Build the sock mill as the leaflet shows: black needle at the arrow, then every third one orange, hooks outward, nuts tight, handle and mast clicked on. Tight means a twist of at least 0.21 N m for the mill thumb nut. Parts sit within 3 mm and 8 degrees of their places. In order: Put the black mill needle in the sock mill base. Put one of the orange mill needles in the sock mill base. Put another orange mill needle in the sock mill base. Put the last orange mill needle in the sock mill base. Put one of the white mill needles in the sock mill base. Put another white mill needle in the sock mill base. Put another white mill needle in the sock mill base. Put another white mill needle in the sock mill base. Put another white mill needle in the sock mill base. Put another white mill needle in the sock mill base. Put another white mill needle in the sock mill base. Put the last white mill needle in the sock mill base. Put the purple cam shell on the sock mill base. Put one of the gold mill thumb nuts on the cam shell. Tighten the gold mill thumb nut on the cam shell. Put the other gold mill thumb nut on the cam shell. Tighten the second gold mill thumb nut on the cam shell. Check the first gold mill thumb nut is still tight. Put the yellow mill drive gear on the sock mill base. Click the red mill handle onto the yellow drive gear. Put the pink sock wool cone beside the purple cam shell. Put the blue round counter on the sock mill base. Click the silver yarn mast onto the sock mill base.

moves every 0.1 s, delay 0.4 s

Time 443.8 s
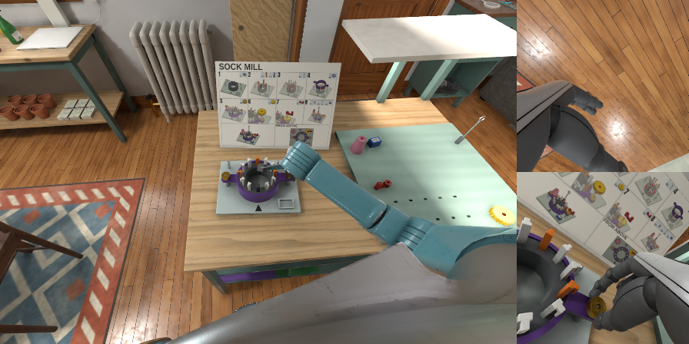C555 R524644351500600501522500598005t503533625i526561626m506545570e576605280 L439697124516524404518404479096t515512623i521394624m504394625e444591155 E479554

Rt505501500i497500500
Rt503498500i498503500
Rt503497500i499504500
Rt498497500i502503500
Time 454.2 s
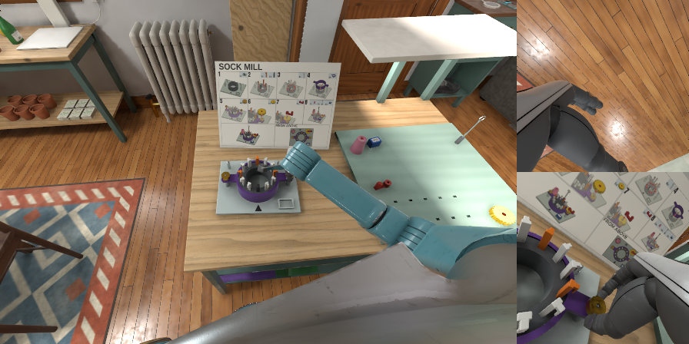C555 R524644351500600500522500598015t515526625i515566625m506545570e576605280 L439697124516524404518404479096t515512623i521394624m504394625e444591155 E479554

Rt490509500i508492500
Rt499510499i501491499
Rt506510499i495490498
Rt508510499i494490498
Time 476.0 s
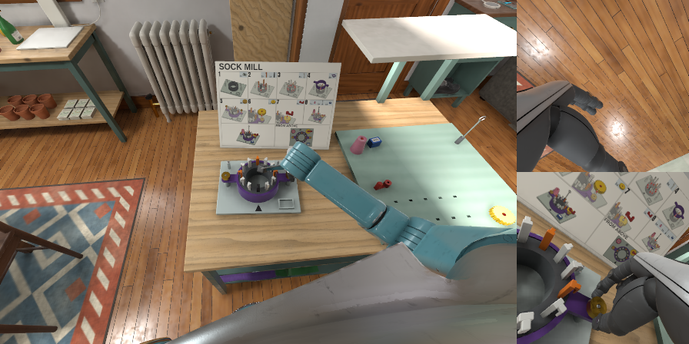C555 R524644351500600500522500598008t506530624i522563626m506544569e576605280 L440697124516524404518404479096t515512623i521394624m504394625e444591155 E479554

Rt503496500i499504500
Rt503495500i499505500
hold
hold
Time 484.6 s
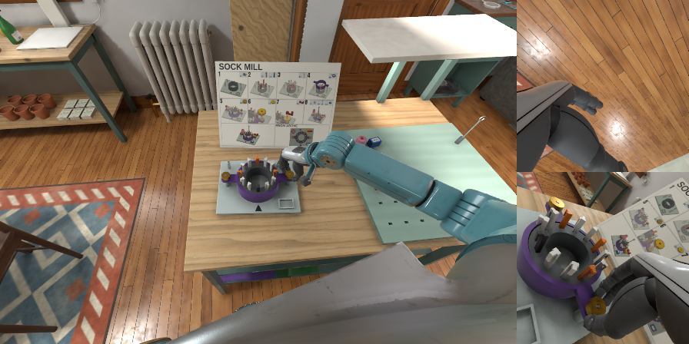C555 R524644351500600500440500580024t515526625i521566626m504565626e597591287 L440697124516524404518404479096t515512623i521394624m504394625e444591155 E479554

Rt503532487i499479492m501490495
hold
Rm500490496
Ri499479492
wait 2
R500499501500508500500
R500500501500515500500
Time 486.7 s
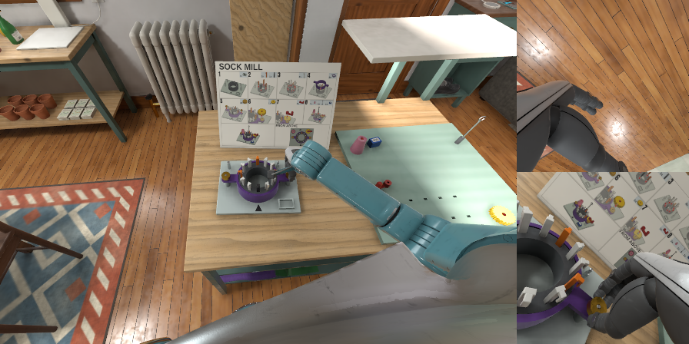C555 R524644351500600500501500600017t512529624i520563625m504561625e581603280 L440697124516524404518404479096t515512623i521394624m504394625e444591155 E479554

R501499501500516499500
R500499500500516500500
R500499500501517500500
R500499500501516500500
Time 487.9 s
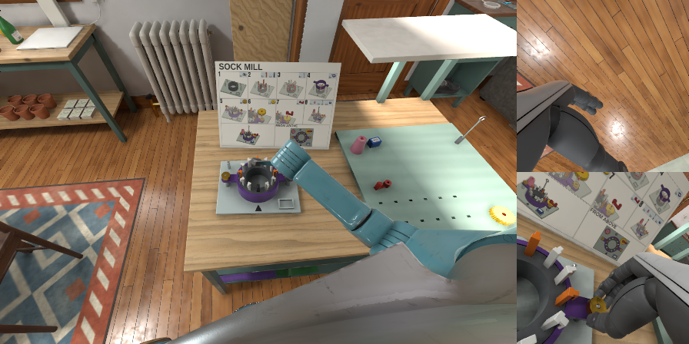C555 R524644351500600500540500591017t513529624i520563625m504560625e568607279 L440697124516524404518404479096t515512623i521394624m504394625e444591155 E479554

hold
hold
Rt508524492i500485495m500493498
Rt502508498i500495498m500498499
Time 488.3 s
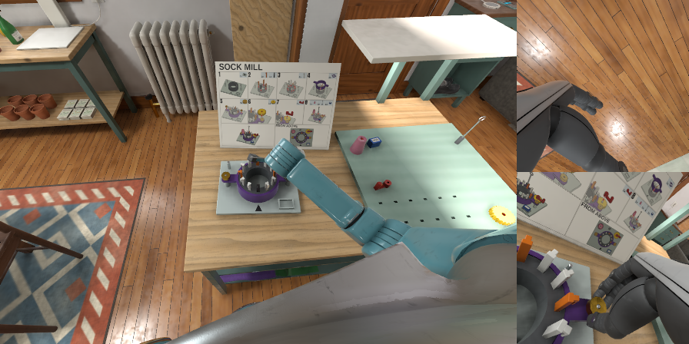C555 R524644351501600500552500585017t513529624i520563625m504560625e564608280 L439697124516524404518404479096t515512623i521394624m504394625e444592155 E479554

Rt500499500i500501500m500501500
Rt500499500
Rt500499500i499502500m500502500
Rt501499499i499503500m500503500
Rt501496499i500506500m500507500
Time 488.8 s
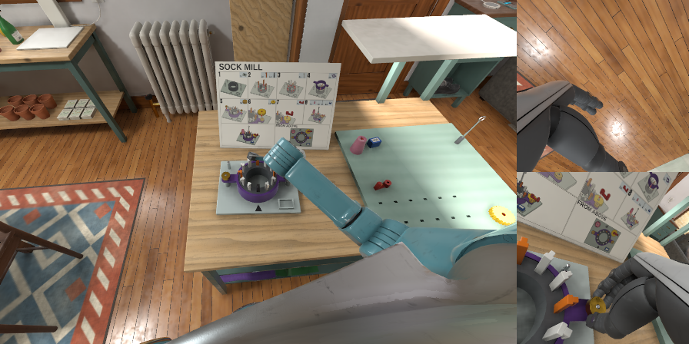C555 R524644351500600500554500584019t513528624i521563625m504561625e564608280 L440697124516524404518404479096t515512623i521394624m504394625e444592155 E479554

Rt502491499i500511500m500512500
Rt502490500i501510500m500512500
Rt502494500
Rt501499500
hold
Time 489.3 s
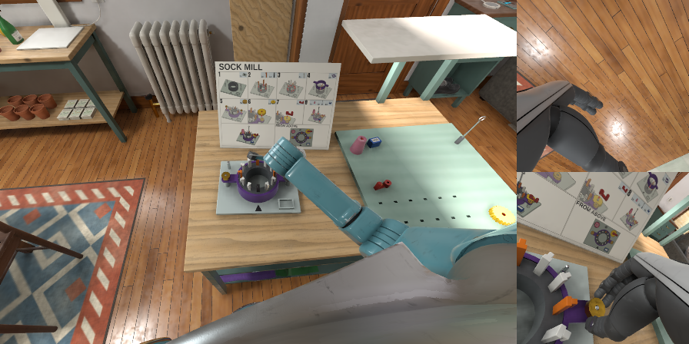C555 R524644351500600500555500584026t513524624i520567625m504564625e564608280 L439697124516524404518404479096t515512623i521394624m504394625e444592155 E479554

hold
hold
R500500500500492500500
R500500500500485500500
R500500500500482500500
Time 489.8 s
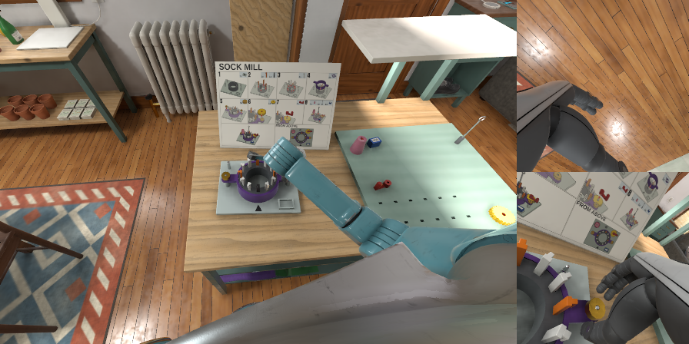C555 R524644351500600500555500584044t515517624i521577625m504576625e564608280 L439697124516524404518404479096t515512623i521394624m504394625e444592155 E479554

R500500500500481500500
R500500499500482500500
R500500499500482501500
R500500500500482501500
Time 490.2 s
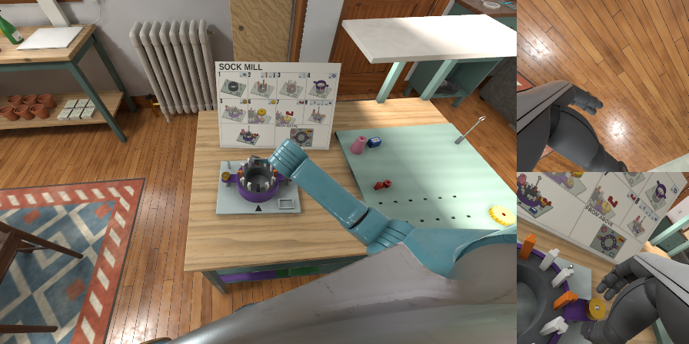C555 R524644351501600500542500591044t515517624i521577625m504576625e567607280 L440697124516524404518404479096t515512623i521394624m504394625e444592155 E479554

R500500500500482500500e521491504
R500500500500482500500
R500500501500482501500
R500500500500482501500
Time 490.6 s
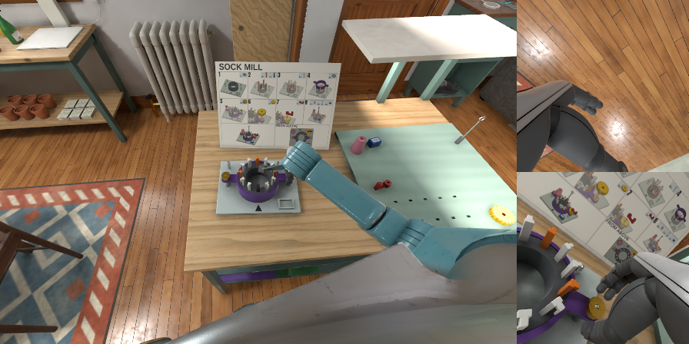C555 R524644351500600500516500599044t515517624i521577625m504576625e575606279 L439697124516524404518404479096t515512623i521394624m504394625e444592155 E479554

R500500500500482500500
R500500500500482500500
R500500500500482500500
R500500500500482501500
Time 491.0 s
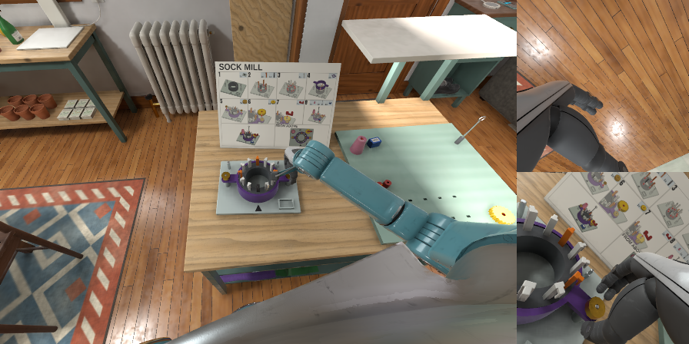C555 R524644351500600500489500599044t515517624i521577625m504576625e584602281 L439697124516524404518404479096t515512623i521394624m504394625e444592155 E479554

R500500500499482501500
R500500500499482500500
R500500500500483500500
R501500500500489500500
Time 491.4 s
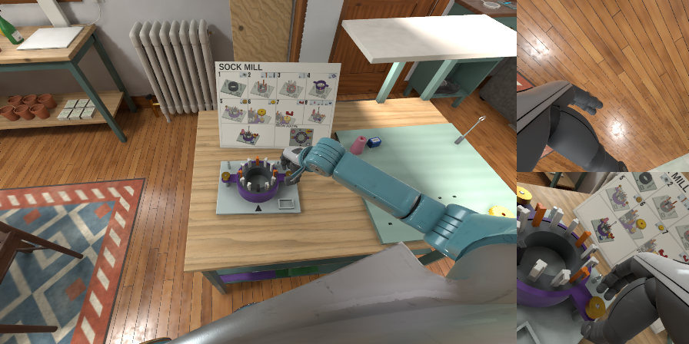C555 R524644351501600501462500593044t515517624i521577625m504576625e591597283 L439697124516524404518404479096t515512623i521394624m504394625e444592155 E479554

hold
R500500500
hold
hold
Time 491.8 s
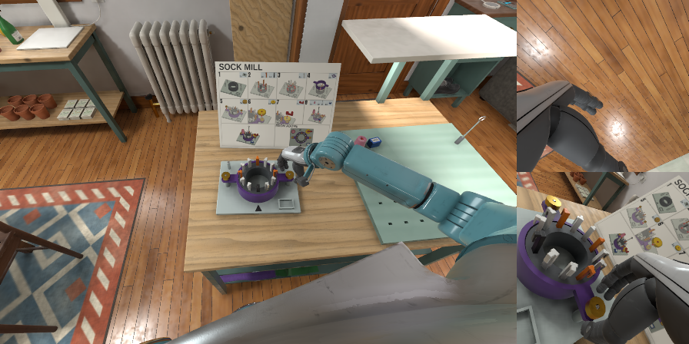C555 R524644351500600500440500580044t515517624i521577625m504576625e596592287 L439697124516524404518404479096t515512623i521394624m504394625e444592155 E479554

R499500500500501501500
hold
R499500500
hold
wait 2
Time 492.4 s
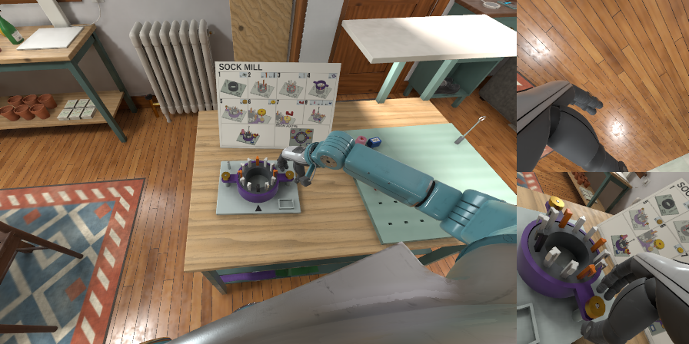C555 R524644351500600500440500580044t515517624i521577625m504576625e597591287 L439697124516524404518404479096t515512623i521394624m504394625e444592155 E479554

Rt500505500i500496500m500495500
hold
Ri500496500
Rt500503500i500496500m500496500
Rt500503500i500496500m500496500
Ri500496500m500496500
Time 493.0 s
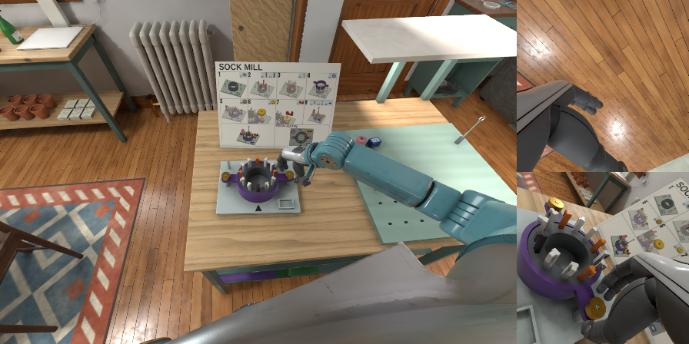C555 R524644351499600500440500580040t515519624i521575625m504574625e596591287 L439697124516524404518404479096t515512623i521394624m504394625e444592155 E479554

Rt500502500i500496500m500496500
Rt500503500i500496500m500496500
Ri500496500m500496500
Ri500496500m500496500
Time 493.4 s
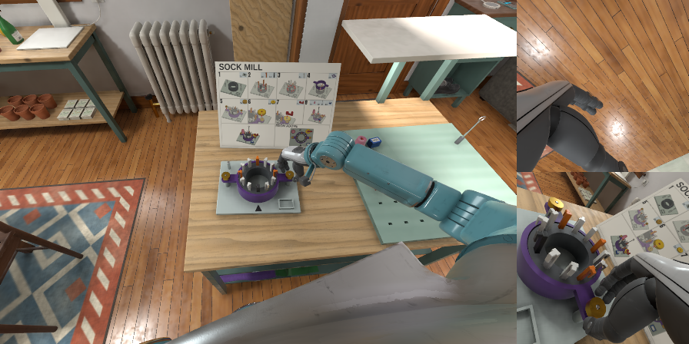C555 R524644351499600500440500580031t515523624i521570625m504569625e596591287 L439697124516524404518404479096t515512623i521394624m504394625e444592155 E479554

Rt500498500i500496500m500496500
Ri500501500m500496500
Rt500500501i500499500m500501500
Rt501512498i500493498m500497499
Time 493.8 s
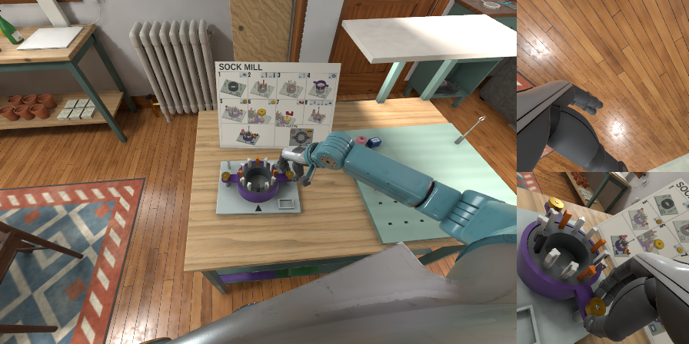C555 R524644351499600500440500580024t515525624i521565625m504564625e596591287 L439697124516524404518404479096t515512623i521394624m504394625e444592155 E479554

Rt502522494i499486495m500494497
Rt501514496i499491497m500496498
Rt501515496i499490497m501495498
Rt501517495i500488496m501494498
Rt501519494
Rt501521493i499485495m500492497
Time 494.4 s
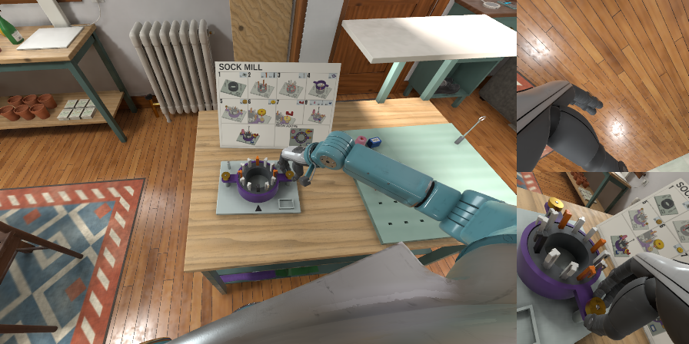C555 R524644351499600500440500580020t516527624i521563625m504562625e596591287 L439697124516524404518404479096t515512623i521394624m504394625e444592155 E479554

Rt501522493
R500499500500504500500
R501499500500510499500
R501499499500515499500
R501499500500517499500
R501500500500517500500t505524492i499483494m501490496
R502500500500516500500t506527490i499482493
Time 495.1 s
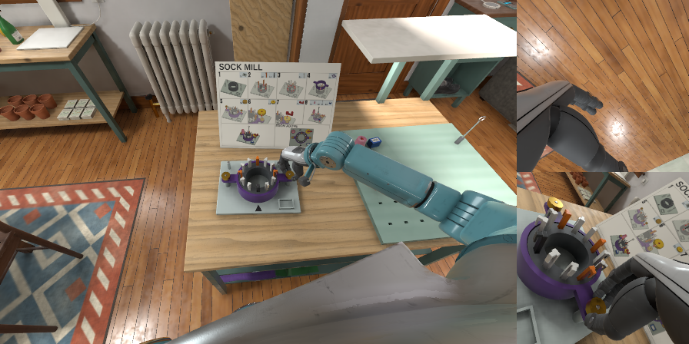C555 R524644351499600500442500581019t515528624i521562625m504561625e596592287 L439697124516524404518404479096t515512623i521394624m504394625e444592155 E479554

R502499500500513499500t508528489i498481492m501489495
R502499500500507499500
Rt510528490m501488495
hold
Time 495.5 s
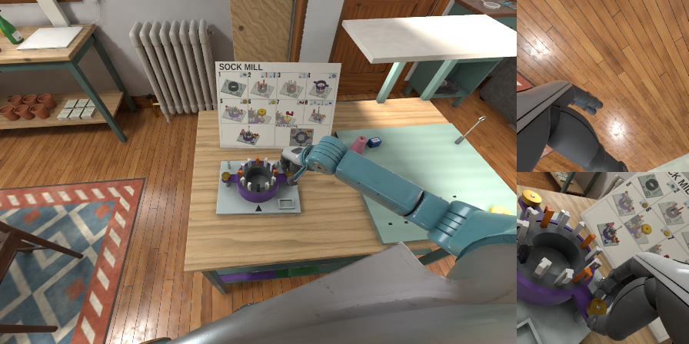C555 R524644351500600500462500592018t511528624i522562625m504562625e592597284 L440697124516524404518404479096t515512623i521394624m504394625e444592155 E479554

hold
R502500499500507500500
R503500499499514500500
R501500499499517500500t509528489i500480492m500491496
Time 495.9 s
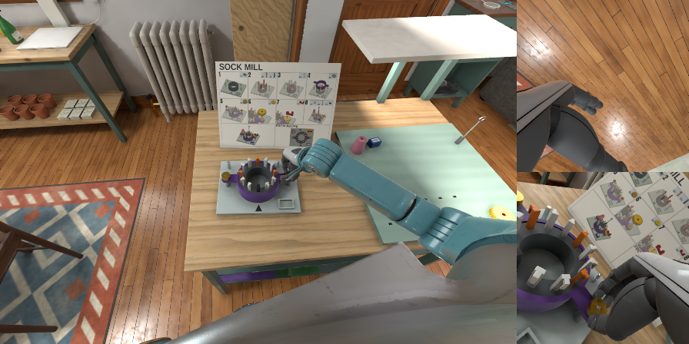C555 R524644351500600500472500596018t511529624i521562625m504561625e589599282 L440697124516524404518404479096t515512623i521394624m504394625e444592155 E479554

R500500499500517499500
R500500499500517499500e485507499
R500500499500516500500
R500500499500510500500
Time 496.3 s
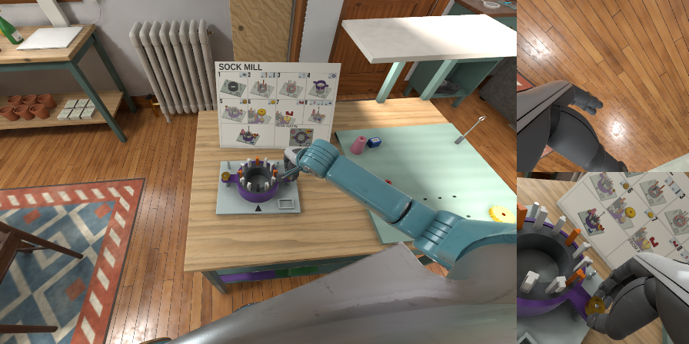C555 R524644351500600500485500599017t513529624i520563625m505559625e587600281 L439697124516524404518404479096t515512623i521394624m504394625e444592155 E479554

Rt512528489i497480492
hold
hold
R499499499499507500500
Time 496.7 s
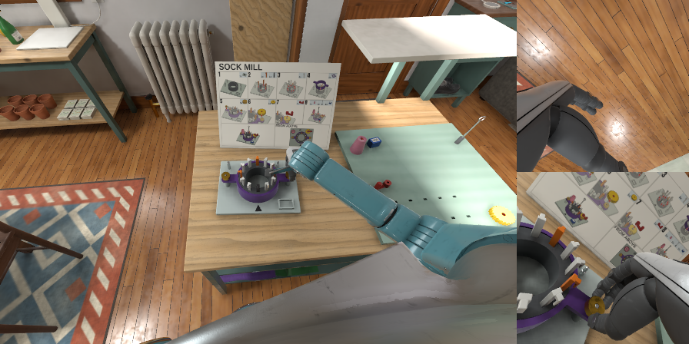C555 R525644351500600500507500600016t511530623i523562625m504560625e581603280 L439697124516524404518404479096t515512623i521394624m504394625e444592155 E479554

R498499499499514500500
R498499499500517500500
R498499499500517500500
R498499499500517500500t513528489m500492496
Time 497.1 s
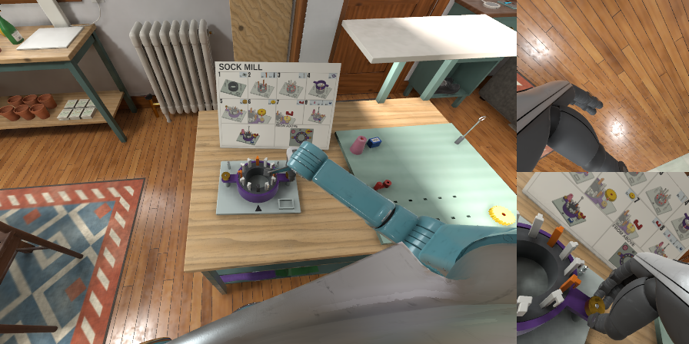C555 R525644351500600500509500600017t512529623i520563625m504559625e580604280 L439697124516524404518404479096t515512623i521394624m504394625e444592155 E479554

R498499499500516500500
R498499499500511500500
hold
hold
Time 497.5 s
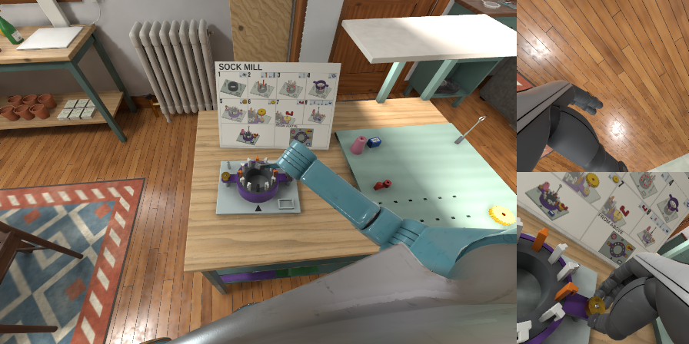C554 R528644352500600500534500594017t511529623i520563625m504559625e574605280 L438697127514524404518404478096t515512623i521394624m504394625e443591158 E479554

R498499500499507500500t515528489
R497499500499513500500
R497499500500510500500
R497499500
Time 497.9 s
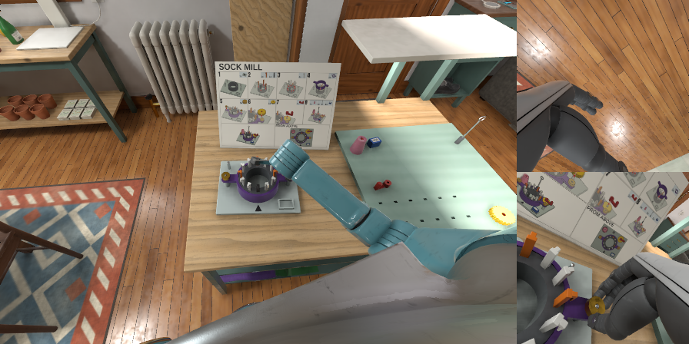C555 R524644350500600500544500590017t511529623i520563625m504560625e568607279 L439697124516524404518404479096t515512623i521394624m504394625e444592155 E479554

hold
hold
R500500500500500500500t516528488
hold
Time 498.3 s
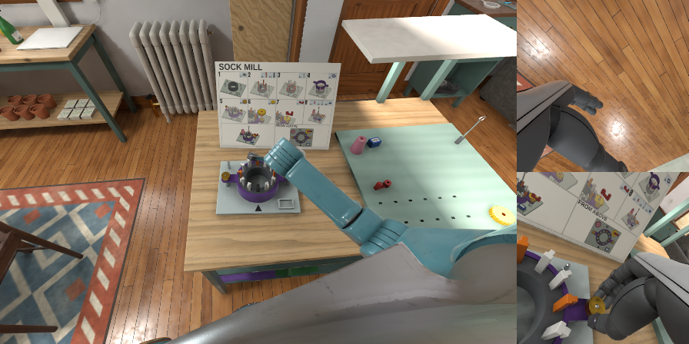C555 R524644351501600499554500584017t511529623i520563625m504560624e564608280 L439697124516524404518404479096t515512623i521394624m504394625e444592155 E479554

hold
hold
R500500500500500500500
Rt516529488i500478491m501494497
hold
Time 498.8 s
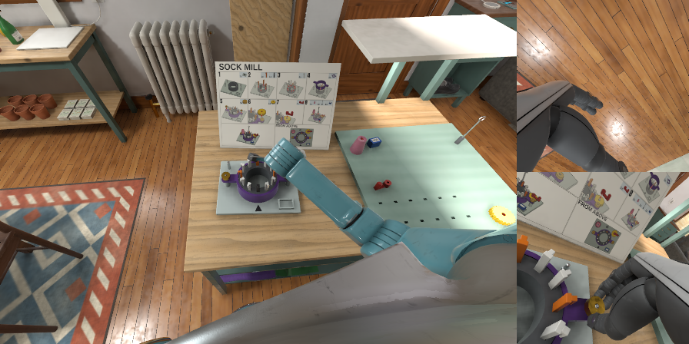C555 R525644351501600499553500585017t512529623i520563625m504559624e564608280 L439697124516524404518404479096t515512623i521394624m504394625e444592155 E479554

hold
hold
hold
Rt509518494i499486495m500497499
Rt502503500i500498500m500499500
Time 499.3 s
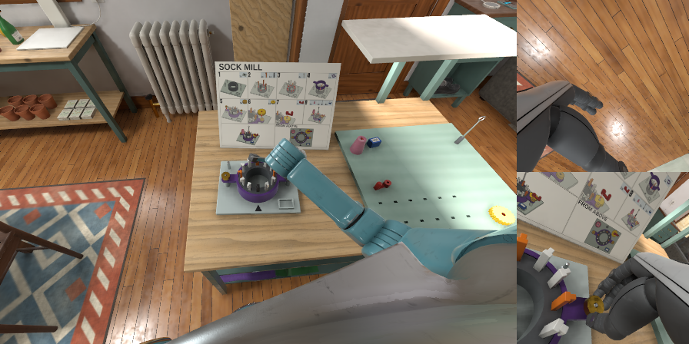C554 R525643352501600499553500585016t514529624i522563625m504557623e564606281 L437696127515524404518404478096t515512623i521394624m504394625e442590158 E479554

Rt500499500i500501500m500501500
Rt501499500i499502500m500502500
Rt501498500i499502500m500502500
Rt501498500i500502500m500503500
Rt502493500i500507500m500511501
Rt502489500i500511500m500517501
Rt501492500i500509500m500515501
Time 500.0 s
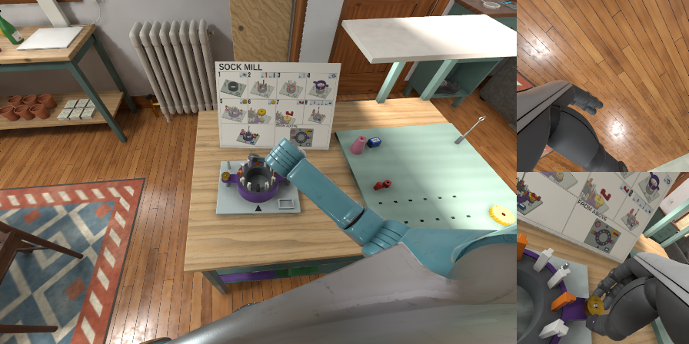C555 R525644350501600499553500585020t513527624i522565626m504559624e564608280 L439697124516524404518404479096t515512623i521394624m504394625e444592155 E479554

Rm500508501
Rt500500501m500502500
hold
Rt500501500
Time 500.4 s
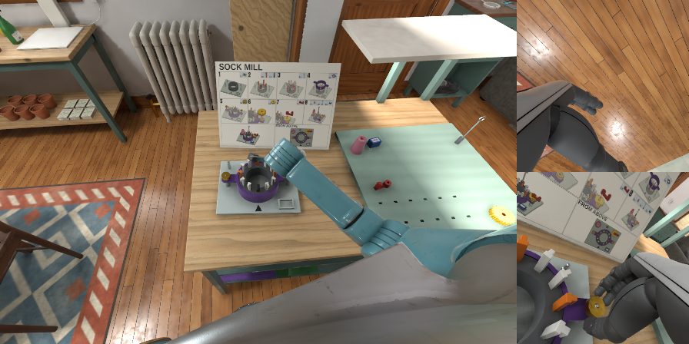C555 R525644351501600499553500585034t515521624i522571626m504569625e564608280 L439697124516524404518404479096t515512623i521394624m504394625e444592155 E479554

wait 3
R499489500500502501500
R496478501
R490473501
R481474500
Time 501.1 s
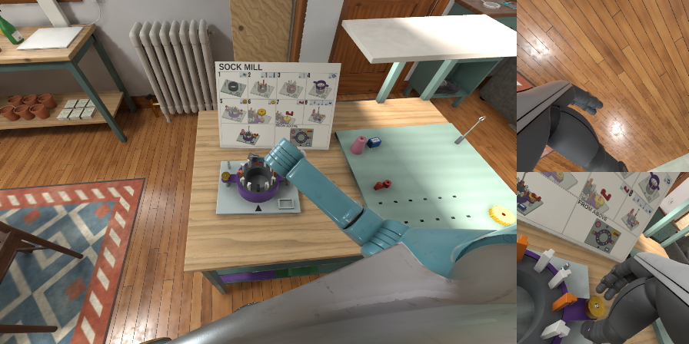C555 R525644351501600499553500585044t515518624i522576626m504577625e564608280 L439697124516524404518404479096t515512623i521394624m504394625e444592155 E479554

R465478500500501500500
R450483500
R442488500
R440493499e453485512
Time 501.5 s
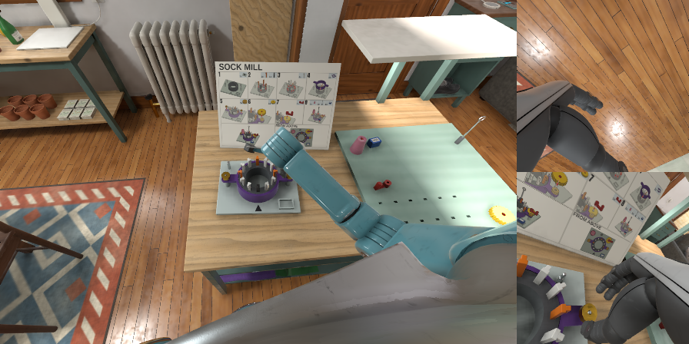C555 R522635351500600500554500584044t515518624i522576626m504577625e562607282 L439697124516524404518404479096t515512623i521394624m504394625e444592155 E479554

R440497499e459481516
R442500500500501501500e465476520
R450506500e471475518
R460513500e476479512
